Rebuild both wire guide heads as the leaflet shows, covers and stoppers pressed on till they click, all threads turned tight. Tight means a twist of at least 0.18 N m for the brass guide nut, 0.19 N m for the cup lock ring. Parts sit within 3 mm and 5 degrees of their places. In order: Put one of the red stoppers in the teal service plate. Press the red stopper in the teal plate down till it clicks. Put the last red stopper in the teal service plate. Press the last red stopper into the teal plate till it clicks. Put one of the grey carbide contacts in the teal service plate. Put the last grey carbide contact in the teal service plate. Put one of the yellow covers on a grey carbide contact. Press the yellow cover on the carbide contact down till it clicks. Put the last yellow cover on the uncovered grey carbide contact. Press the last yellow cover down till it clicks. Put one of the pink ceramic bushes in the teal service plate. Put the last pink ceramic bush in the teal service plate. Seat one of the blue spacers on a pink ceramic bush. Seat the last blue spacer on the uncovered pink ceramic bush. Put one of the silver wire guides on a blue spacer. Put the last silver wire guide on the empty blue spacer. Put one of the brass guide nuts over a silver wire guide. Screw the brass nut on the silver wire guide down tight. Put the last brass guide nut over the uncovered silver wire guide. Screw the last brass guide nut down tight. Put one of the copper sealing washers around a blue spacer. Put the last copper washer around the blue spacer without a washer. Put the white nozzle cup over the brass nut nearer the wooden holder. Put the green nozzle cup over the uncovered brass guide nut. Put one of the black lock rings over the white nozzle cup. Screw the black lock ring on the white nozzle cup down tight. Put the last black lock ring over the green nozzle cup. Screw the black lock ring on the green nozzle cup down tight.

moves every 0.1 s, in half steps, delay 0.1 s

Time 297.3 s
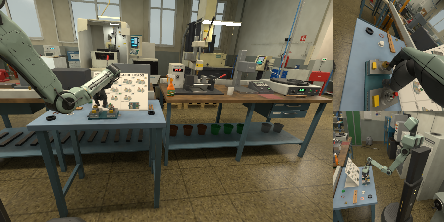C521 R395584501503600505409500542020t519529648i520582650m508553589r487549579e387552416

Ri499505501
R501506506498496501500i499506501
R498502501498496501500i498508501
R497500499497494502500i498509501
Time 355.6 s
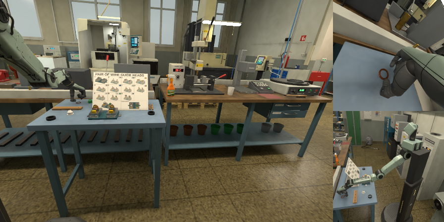C521 R321602564500600500532500595030t522522629i522590630m508552590r487548579e342534453

hold
R500506500
R498512501
R495518503
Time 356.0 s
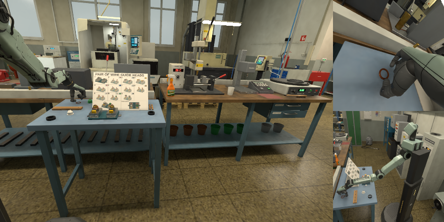C521 R321603564500600500532500595030t522522629i522590630m508552590r487548579e342534453

R490522504
R494518501
R500512500
R500504500
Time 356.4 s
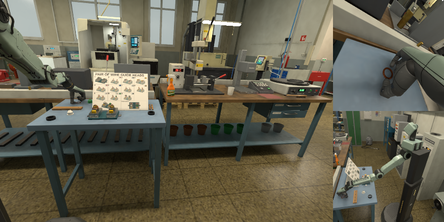C521 R320607565500600499532500595030t522522629i522590630m508552590r487548579e341531455

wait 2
Rt500502500i500498501
Rt500505500i500495501
hold
Rt500504500i500495500
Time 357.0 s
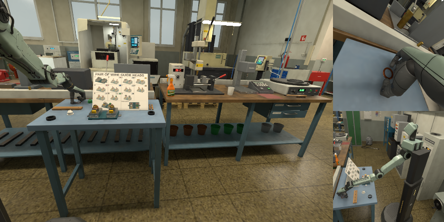C521 R320608565500600500532500595028t522523629i522589630m508552590r487548579e341531455

Rt500504500i500495500
Ri500495500
Ri500495500
Rt500499499i500499499
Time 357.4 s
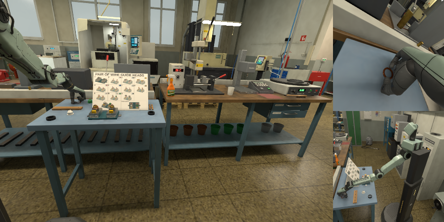C521 R320607565500600500532500595020t522529629i523583631m508552590r487548579e341531455

Rt501501499i501497499m500500497r500500498
Rt501502499m500499496r500500496
Rt501504499i501496499
Rt500504499m500500496r500500496
Rm500500496r500500497
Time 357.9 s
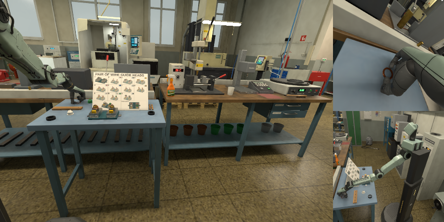C521 R320608565500600500532500595019t523529629i523582630m508552586r487548576e341531455

Rm500500496r500500497
Rm500500496r500501497
hold
R500496500
